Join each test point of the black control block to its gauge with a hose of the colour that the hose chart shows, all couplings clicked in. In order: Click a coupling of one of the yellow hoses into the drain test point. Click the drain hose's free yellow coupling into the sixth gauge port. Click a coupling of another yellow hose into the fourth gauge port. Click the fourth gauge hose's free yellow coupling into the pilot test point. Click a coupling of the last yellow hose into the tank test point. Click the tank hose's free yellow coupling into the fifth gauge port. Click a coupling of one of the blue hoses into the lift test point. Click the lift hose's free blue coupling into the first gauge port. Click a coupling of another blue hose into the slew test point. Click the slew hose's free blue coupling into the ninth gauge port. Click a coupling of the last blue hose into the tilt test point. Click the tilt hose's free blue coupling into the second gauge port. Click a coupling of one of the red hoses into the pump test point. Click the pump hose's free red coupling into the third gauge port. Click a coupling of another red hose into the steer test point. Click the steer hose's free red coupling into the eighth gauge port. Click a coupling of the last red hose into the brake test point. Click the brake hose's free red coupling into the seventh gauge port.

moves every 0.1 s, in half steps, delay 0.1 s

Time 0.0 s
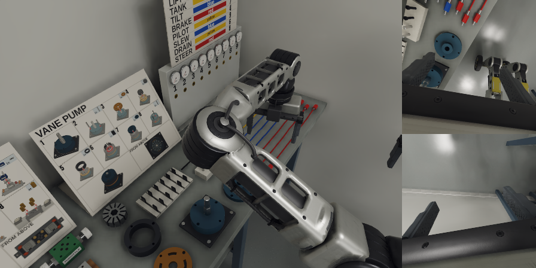C542 R628642361500600500406500535110e687604323 L541635390500600500594500465110e499580331

hold
R500496500 L500496500
R500484500e500484500 L500484500e500484500
R500468500e500466500 L500468500e500466500
R500454500e500456500 L500454500e500456500
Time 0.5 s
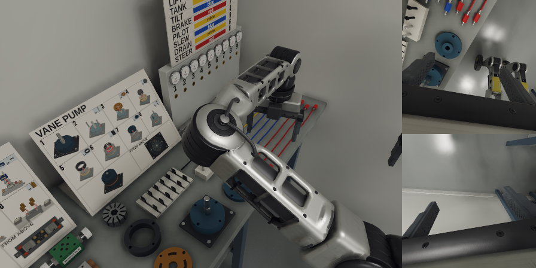C542 R628639361500600500406500535110e687603323 L541632390500600500594500465110e499579331

R500446500e499452499 L500446500e501454499
R500452500e499456499 L500452500e501456499
R500462500e500462500 L500462500e500460500
R500464500e500462500 L500464500e500462500
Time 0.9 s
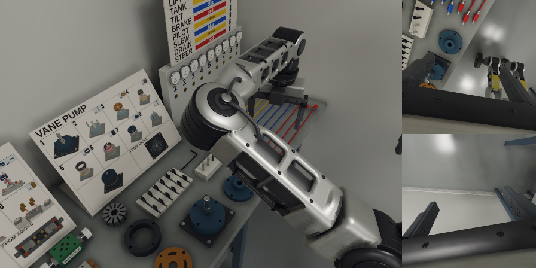C542 R628628361500600500406500535110e687593323 L541621389500600500594500465110e499569331

R500462500e500462500 L500462500e500462500
R500462500e500462500 L500462500e500462500
R500464500e500462500 L500464500e499462501
R500472500e503466500 L500474500e496464501
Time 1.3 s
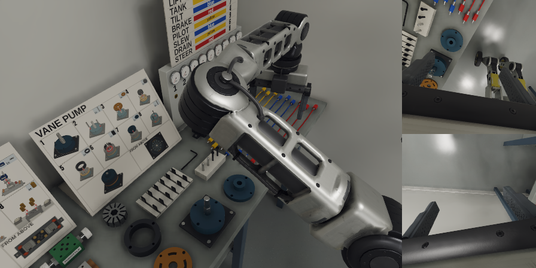C542 R628620361500600500406500535110e687584323 L541613390500600500594500465110e499561331

L500488500
hold
hold
hold
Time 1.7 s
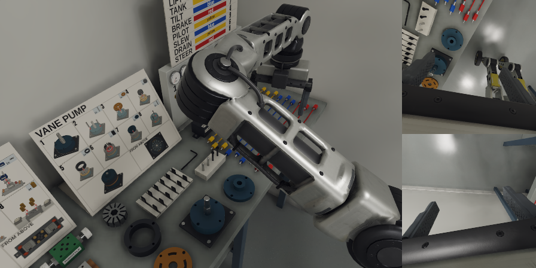C542 R628618361500600500406500535110e687580323 L541611390500600500594500465110e498556331

hold
R500498500
B508500508
B523500521
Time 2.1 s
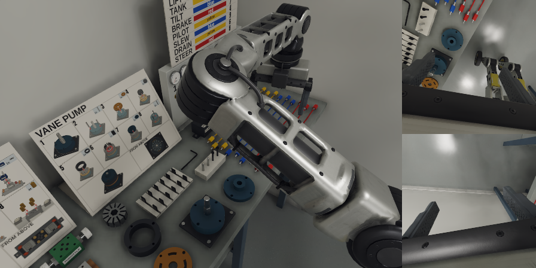C542 R628617361500600500406500535110e687580323 L541611390500600500594500465110e499556331

L500502503 B538501536
L500504506 B548502546
R497502503 B552503549
B549502545
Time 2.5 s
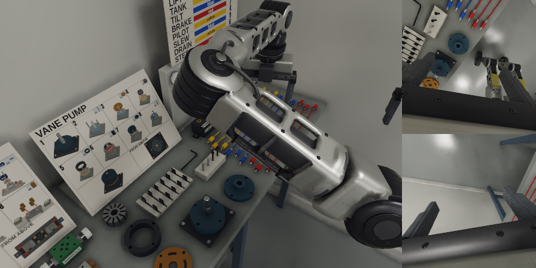C542 R622618380500600500403500524110e685580345 L532611398500600500597500476110e497556334

L499500499 B539501536
L500498497 B523501522
B507500509
R501496493 L501496496 B500500507
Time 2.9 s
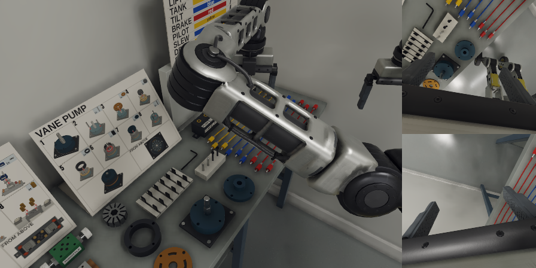C542 R615618396500600500401500515110e680580370 L524611405500600500599500485110e495556339

B502500514
B507500524
R497502506 L497504503 B510500533
B512501541
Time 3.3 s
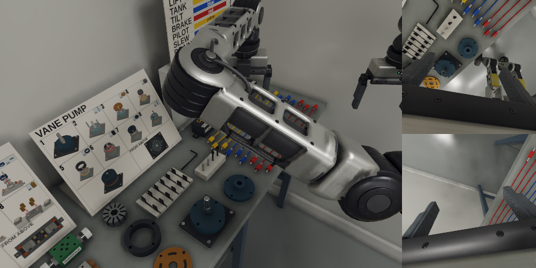C542 R610618396500600500400500510110e678580374 L519611402500600500600500490110e493556335

B515501549
L497500500 B517501556
R499500501 B518501562
B519501567
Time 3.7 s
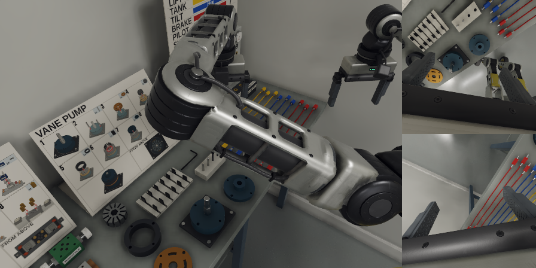C542 R594618402500600500400500494110e665580389 L503611393500600500600500506110e489556324

B521501572
B522501576
L500500500 B523502579
B523502581
